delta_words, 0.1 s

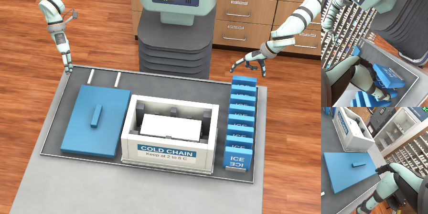R -340 1376 1382, -1 100 0, 29 0 -96, 81, tips 13 -16 101, 17 93 103, 3 95 103. L 340 1440 1384, 3 98 -18, 96 -7 -25, 62, tips 13 6 104, 16 -25 76, 4 -113 98. Base. Camera 1579, 0 76 65, 100 0 0

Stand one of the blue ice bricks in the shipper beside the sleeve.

R right 0t500500500i500501499m500500500 L right 0 close 1t500499500i500500498m500500501 B500500500
